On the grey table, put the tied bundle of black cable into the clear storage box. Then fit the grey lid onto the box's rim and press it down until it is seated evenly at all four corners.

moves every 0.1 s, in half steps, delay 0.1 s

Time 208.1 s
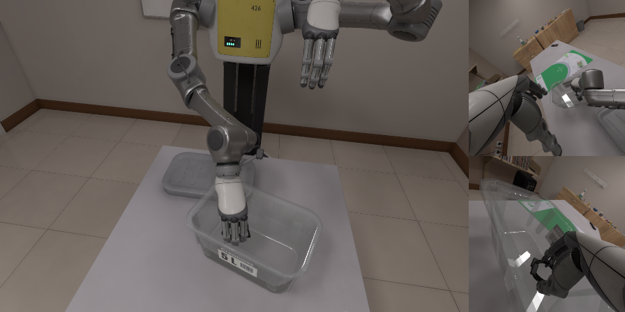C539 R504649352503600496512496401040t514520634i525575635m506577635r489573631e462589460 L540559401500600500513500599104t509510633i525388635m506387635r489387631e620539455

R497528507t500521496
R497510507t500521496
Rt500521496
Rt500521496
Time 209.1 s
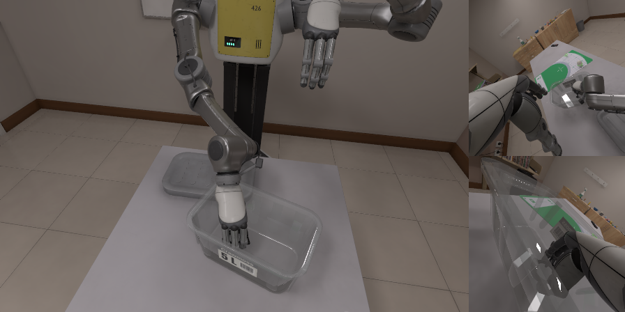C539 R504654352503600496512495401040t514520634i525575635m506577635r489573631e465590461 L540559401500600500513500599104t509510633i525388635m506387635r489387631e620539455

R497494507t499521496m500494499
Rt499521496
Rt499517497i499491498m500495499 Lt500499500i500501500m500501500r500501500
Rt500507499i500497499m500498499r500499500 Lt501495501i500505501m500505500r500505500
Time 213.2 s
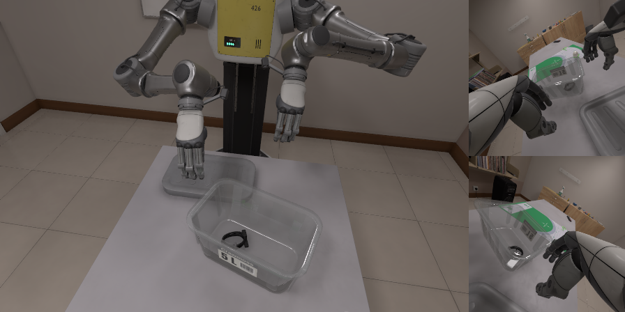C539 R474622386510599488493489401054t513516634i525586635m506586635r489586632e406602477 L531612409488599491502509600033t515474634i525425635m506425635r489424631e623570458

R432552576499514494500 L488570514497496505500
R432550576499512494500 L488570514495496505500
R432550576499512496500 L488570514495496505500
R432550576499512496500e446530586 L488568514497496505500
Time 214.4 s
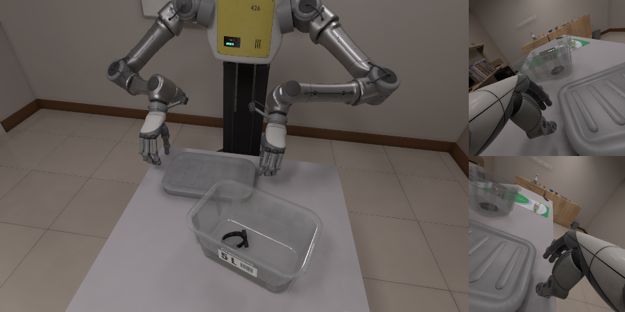C539 R438648427515597480468486406054t513516634i525586635m506586635r489586632e379618526 L524648415481597484494515599033t515474634i525425635m506425635r489424631e619594464

hold
R500498502
hold
hold
R502498500
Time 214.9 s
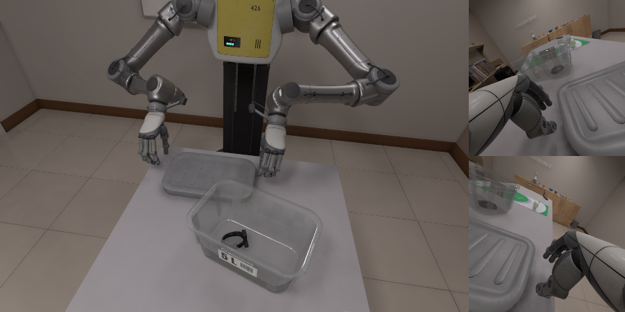C539 R438649427515597481468486406054t513516634i525586635m506586635r489586632e379618526 L524649415481597484494515599033t515474634i525425635m506425635r489424631e619594464

R503500495 L502496502
hold
L500496502
hold
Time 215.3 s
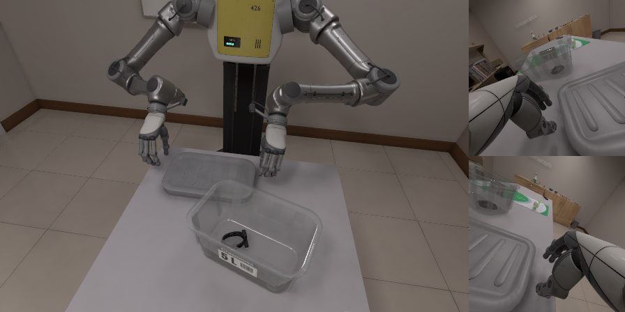C539 R438649426515597481468486406054t513516634i525586635m506586635r489586632e380619526 L524648415481597484494515599033t515474634i525425635m506425635r489424631e619594464

hold
R500512500t500502500i500499500m500498500r500498500 L500512500
R502524498t501505500i500495500m500495500r500495500 L502526498
R502532500t501509500i500492500m500492500r500492500 L502534500
R502532502t501505500i500495500m500495500r500495500 L500532502
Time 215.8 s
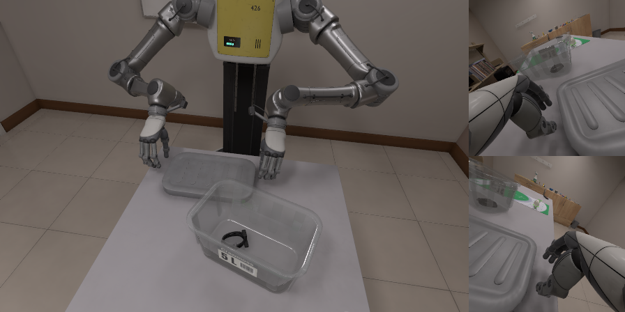C539 R438653426515597481468486406045t514520634i525581635m506581635r489582632e381620527 L524653415481597484494515599033t515474634i525425635m506425635r489424631e619596465

R509524503t501504500i500495500m500495500r500494500 L494524503
R514514500t501503500i500496500m500496500 L488514502
R516506499t499500500i500499500m500499500 L485506505
R516502499t500506499i499497499m500498499 L485500505
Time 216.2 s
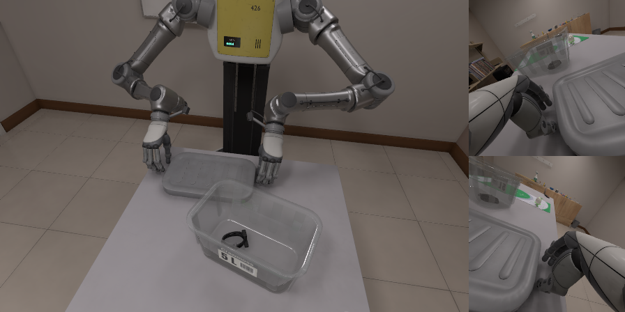C539 R440657426515597481468486406036t514524634i525576635m506576635r489576632e383623527 L523657415481597484494515599033t515474634i525425635m506425635r489424631e617598465

R512498500t500501500i500499500m500499500 L487498504
R510498500t500502500e504498489 L490498502
Rt500507499i500496500m500498500
Rt501512498i500493499m500496499 L492498503500500502500
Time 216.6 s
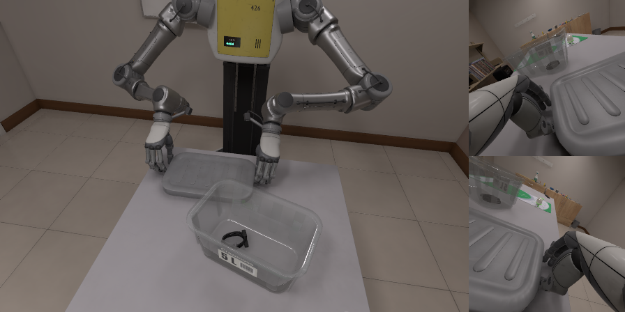C539 R442657425515597481469486406032t515527634i525575635m506575635r489576632e384623526 L521657415481597484494515599033t515473634i524425635m506425635r489424631e615599464

Rt501510498
Rt500505499i500496499m500499500 Li501501500
Rt499499500i501500500m500501500
Rt499497500i500501500m500502500 Le492474479
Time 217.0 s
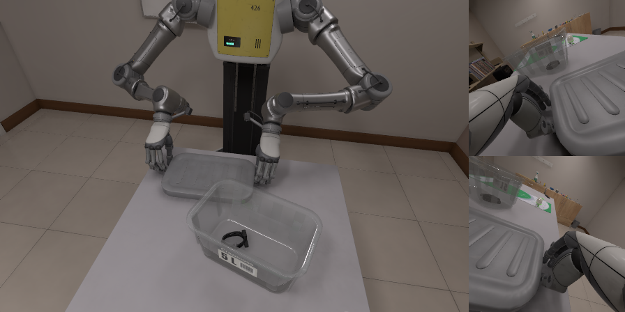C539 R442657425515597481469486406023t516533633i524572635m506572635r489576632e384623526 L521657415481597484493515599033t515473634i524424635m506425635r489424631e615600464

Rt499496500 Le486438456
Rt499496501 Li501502500e480416444
Ri501502501m500501501 Le473414446
Rt499497501 Le467414449
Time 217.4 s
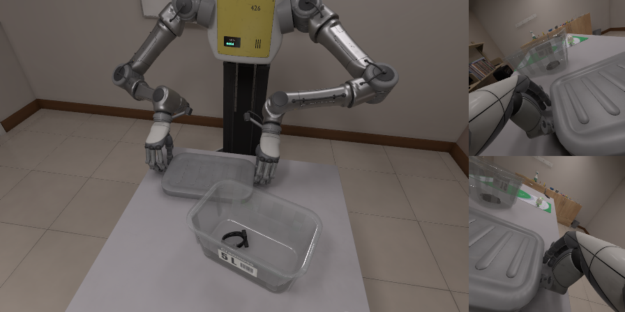C539 R442657425515597481468486406025t515531633i524572635m506574635r489576632e384623526 L521657415481597483493516599032t515473634i524425635m506425635r489424631e612585455

Le459416452
Rt499497501 Le452414453
Lt500501499e448418458
Rt499496501 Le437422462
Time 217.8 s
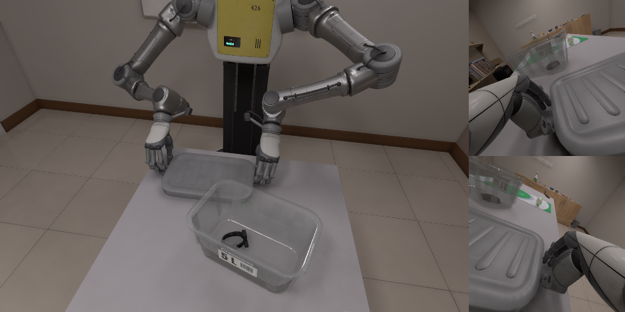C539 R442657425514597481468486406026t515531634i524572635m506574635r489576632e384623526 L521657415480597483493515599032t515473634i524425635m506425635r489424631e604567446

R508496501 L495496505e435424466
R509480503 L494480503t500502500e452434478
R509460503 L494460503t500496500i500503500m500501500
R509442505500502498500 L494442499500504500500t500492499i500505499m500502499
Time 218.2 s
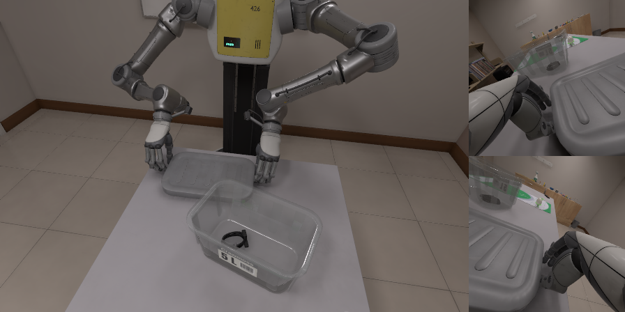C539 R442654425515597481468486406027t515530634i524572635m506574635r489576632e383623525 L521654415481597484493515599033t515474633i524426635m506425635r489424631e596554442

R510432509500506498500 L495432497500506500500t500492499
R512422512500508498500i501502500e501482471 L495424493500508500500t500494499i500504499m500502500
R513418516500510500500e502480465 L494418489502512500500t500498500i500502500m500500501
R513416516500512500500e507482458 L493414485502514502500t499500500i501501500
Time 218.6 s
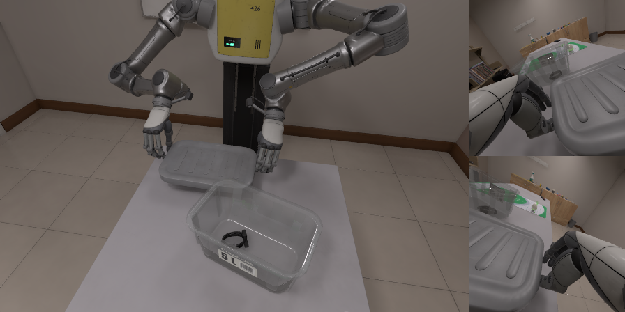C539 R442639428514597480463486408027t515530634i524573635m506574635r489576632e383619520 L521639413480597485499515599026t515469633i524427635m506427635r489424631e600541444

R515416516500512498500e510486454 L493414485500512502500i501500500
R516414513500512498500 L495414483500512502500t499501500m500499500
R520414509500512500500 L498416478500514502500
R529422493498510502500 L506426462498514502500t499502501
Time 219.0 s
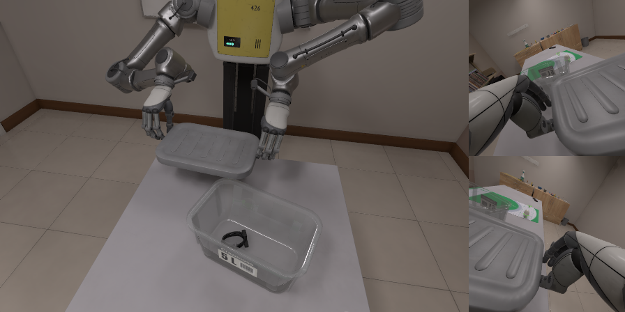C539 R444622430512597478454486412028t515530634i524573635m506574635r489576632e385616510 L521622408479597486508515599028t515470633i524426635m506426635r489424631e605527449

R540434473498510502500 L517438444499512504500
R549456453496510503500 L526460429499510504500i501499500
R554474438496508503500e556482422 L533480421497508505500e512490510
R555488432496506503500e555482430 L537494419495508507500t500502500e505500503
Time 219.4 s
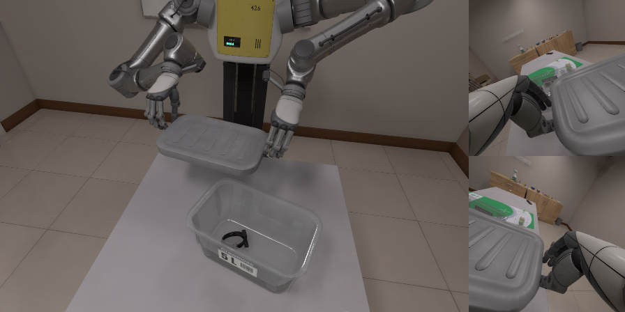C539 R452613421508597476449483416028t515530634i524573635m506574635r489576632e395613494 L527614394477596487514517597029t515471634i524426635m506426635r489424631e610522454

R553492430494504503500e556482438 L537496419495506507500
R555492430494504503500e557484442 L535498419495506505500
R555492430494504503500e560480445 L535498419495506505500
R553494428494506503500e560480449 L535500419495506507500
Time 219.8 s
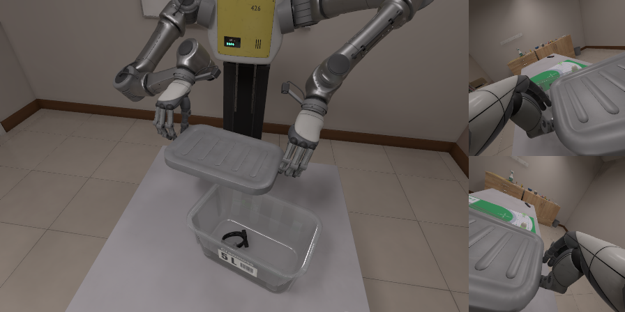C539 R462612406504596474446480418028t515530634i524573635m506574635r489576632e406609482 L536614376473595486518520596029t515471634i524426635m506426635r489424631e608521453

R553494428492506503500e561478451 L533500419495506507500
R553494430492504501500e559478453 L533498419493504505500
R551494432492504501500e560476457 L530490416492504503500e378482464
R551492432492504501500e564472459 L531490418492506503500e411518466
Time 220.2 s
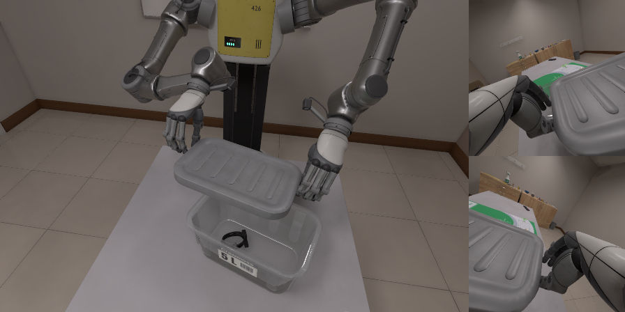C539 R471612391500596470443476421029t515529634i524573635m506574635r489576632e418604472 L544615358469594484521524595029t515471634i524426635m506426635r489424631e589515448

R553492432494504503500e566470460 L533494419494506503500e448550468
R555494432494504503500e569468462 L535500421495504505500e468570469
R554494434492504503500 L532500424495504505500e473580470
R544494446 L524500437494504503500e480576479
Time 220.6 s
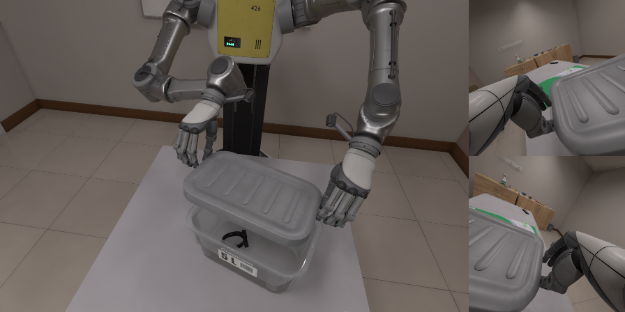C539 R481611376496595468441472424029t515529634i524573635m506574635r489576632e431598465 L552615340465592483524527593029t515471634i524426635m506426635r489424631e581526442

R532494462496502501500 L513498457e487566482
R519494481 L503496479e492544489
R509494494
hold
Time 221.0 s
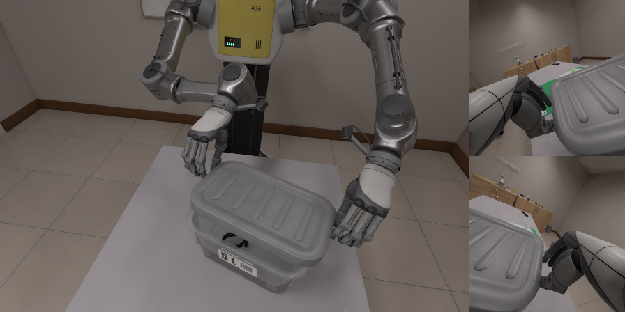C539 R485611370494594467440470425029t515529634i524573635m506574635r489576632e437595462 L555615333465592482525528593029t515471634i524426635m506426635r489424631e580533440

L491496506
L491498506498500502500
R507506503496500501500 L491508506497502505500
R509514507492500503500 L493520507495502505500
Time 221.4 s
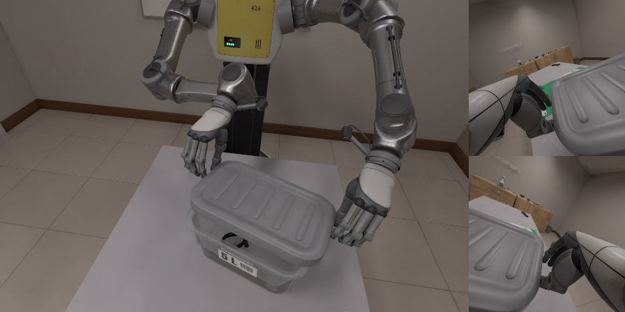C539 R485611370494594466441469426029t515529634i524573635m506574635r489576632e437595462 L555616333464591481525530592029t515471634i524426635m506426635r489424631e582535440

R507520507 L493524507495500505500
R505520503 L491520508
R502518502 L491516508
R502516502 L491516506
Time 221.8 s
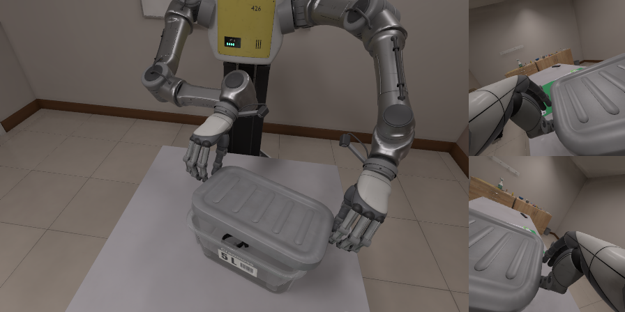C539 R485616371492593464441467427029t515529634i524573635m506574635r489576632e437598464 L556621333463590478525532591029t515471634i524426635m506426635r489424631e584539440

R500512500 L487512504
R494504499 L480504501
R487498498 L474496500
R487496496 L474496502
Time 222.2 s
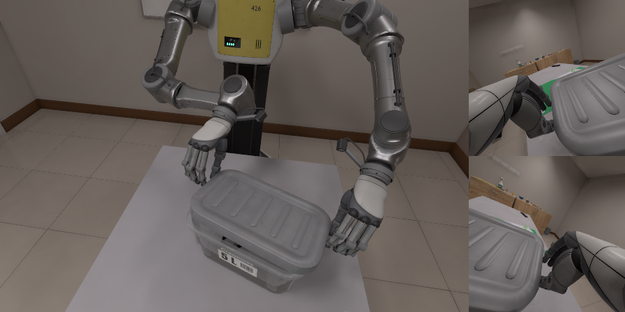C539 R483618370493593464441467427029t515529634i524573635m506574635r489576632e436599465 L554623333462590479524532592029t515471634i525426635m506426635r489424631e583541439

R487496496 L474496502
R489496496 L476496502
R491500497 L478496502502500500500
R496504499501500496500 L482498503504500497500
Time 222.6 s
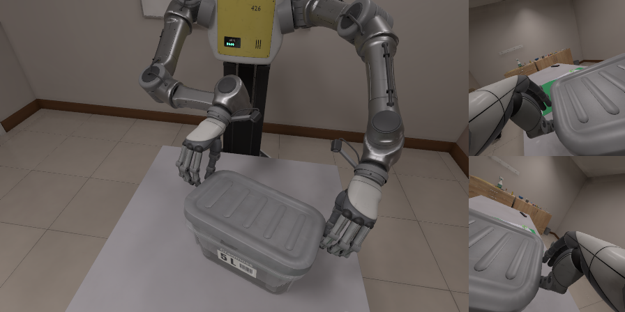C539 R480618369493593464441467426029t515528634i524573635m506574635r489576632e434599465 L551623332463590479524531592029t515471634i524426635m506426635r489424631e580541439

R498504498503500493500 L484498503503502495500
R500504500503498493500 L486498502503502495500
R500504500503500493500 L487498504504500497500
R498506500503500493500 L487498504504500497500
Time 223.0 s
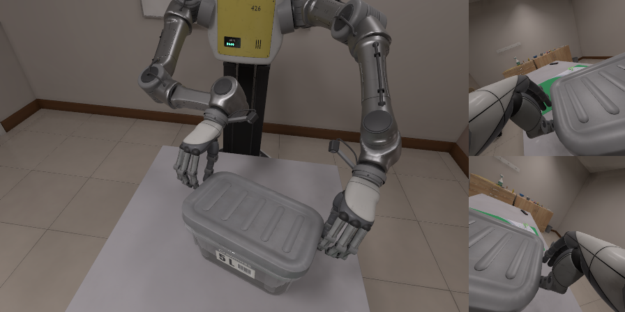C539 R479620369496594466440471426029t515528634i524573635m506574635r489576632e434600465 L550623331466592482526528592029t515471634i524426635m506426635r489424631e576542438

R500506498505500495500 L487498504505500495500
R498506498505500495500 L485500505505500495500
R500504500503500493500 L487500504504500497500
R502504502501498494500 L489500506504500497500
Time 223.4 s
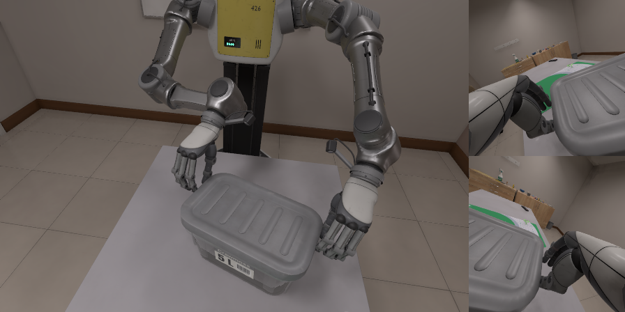C539 R478622369499595470438476425029t515528634i524573635m506574635r489576632e434600465 L549624331469594484527524593029t515471634i524426635m506426635r489424631e572542438

R502504500501498496500 L489500506503500495500
R502504500503500495500 L489500506503500495500
R502504500503500493500e501492496 L489500506504500497500
R502504500503498493500e499494496 L489500506504502497500
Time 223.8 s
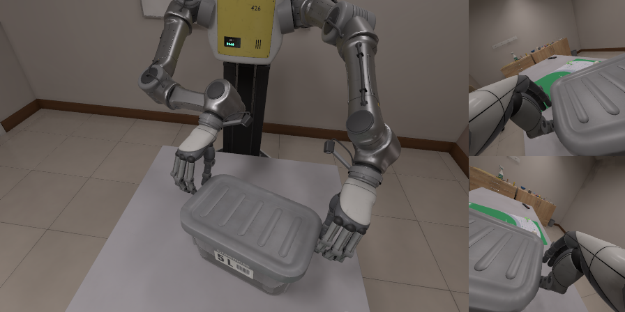C539 R478623368501596472438479425029t515529634i524573635m506574635r489576632e433600466 L549624331472595486527522594029t515471634i524426635m506426635r489424631e570543438

R502502500 L489500506504502497500
R502502502503500495500 L489500506504500497500
R502504502 L491502506
R504506501 L491504508
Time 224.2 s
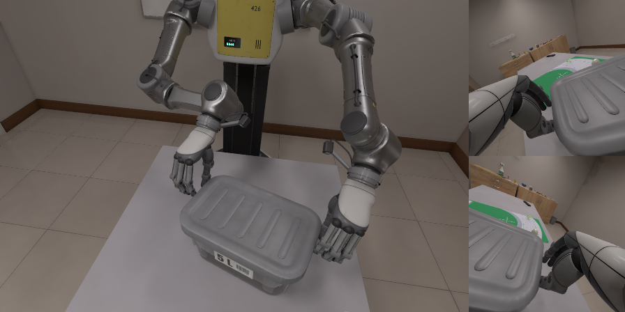C539 R478625368504597474437482424029t515528634i524573635m506574635r489576632e433600466 L548625331474596489528519594029t515471634i524426635m506426635r489424631e568544437

L491504508
hold
hold
R491496508 L502498502502500500500
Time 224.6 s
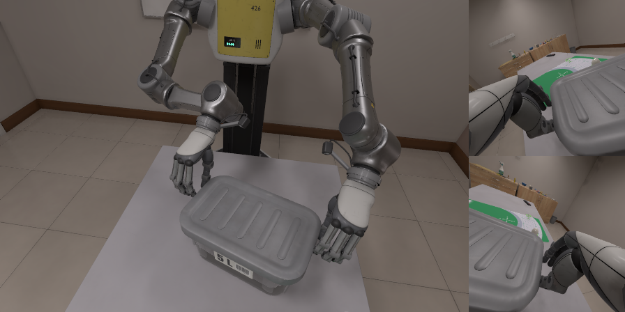C539 R478625368504596474437482424029t515529634i524574635m506574635r489576632e433600466 L548625331474596489528519594029t515471634i524426635m506426635r489424631e568545437

R478488514t499497500i501502500m500501500 L510490496t499503500i500499500m500499500r500499500
R461466521502500498500t499497500i500503500m500502500r500501500 L511472496502500498500t499504500i500498500m500498500r500498500
R452442526502498498500t500497500m500503500r500502500 L502454500502500498500i500497500m500497500
R451426537504492499500e448478503 L482450503499504496500i500498500m500498500
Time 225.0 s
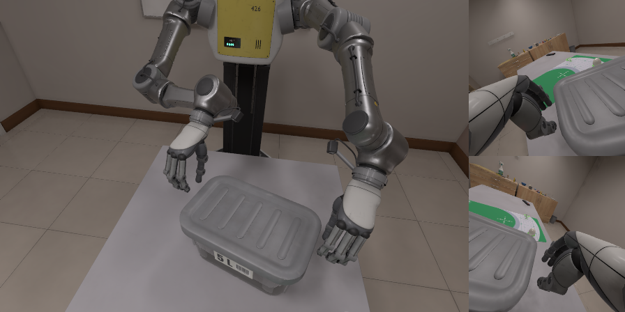C539 R471619372506597474438484423035t514526634i525576635m506576636r489577632e426600467 L550621329475596491529517594035t514475634i525424635m507424635r489423631e567544437

R457426546507486503500e442474506 L461458507495510497500
R473440553507476505500 L439474510491514497500
R489456557508468509500 L427486512487518498500
R502468559506466511500 L423492513487520498500
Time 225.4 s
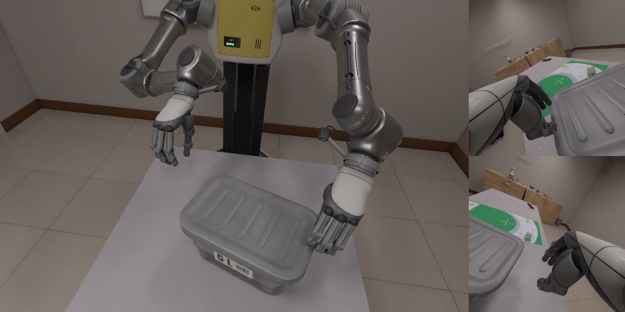C539 R466607382506598479451485414036t514525634i525577635m506577636r489578632e414597470 L539615330476596488538521590036t514475634i525423635m507423635r489423631e564539438

R508474558506464511500 L425492513487518498500
R510478557506464511500 L427496512488518500500
R510478557506464511500e465482510 L435502511488516500500
R511480553508466511500 L459516509492510501500
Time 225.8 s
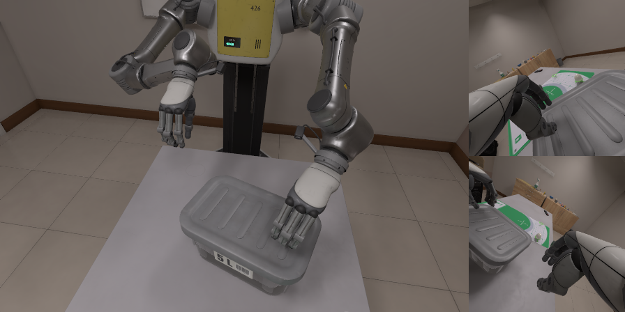C539 R467603393503598483473484405036t514525634i525577635m506577636r489578632e408596472 L525614331475595483549527583036t514475634i525423635m507423635r489423631e561538438

R508480547508470509500 L483526507
R508484537505476507500 L497526505
R507490527503482506500 L501518504
R503494516 L501516506
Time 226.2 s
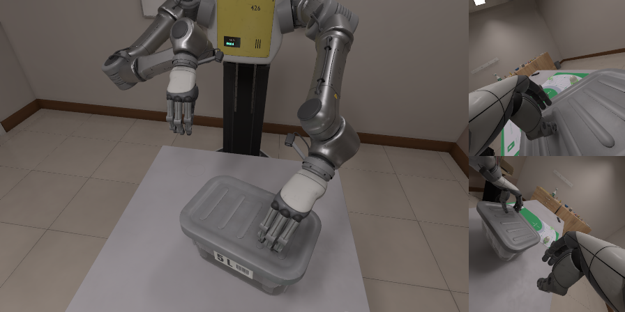C539 R469599402499599486495486401036t514525634i525577635m506577636r489578632e402592474 L521620332474595482551529581036t514475634i525423635m507423635r489423631e559543438

L501516506
L501522504500502500500
L498526502t499504501
Lt499505502
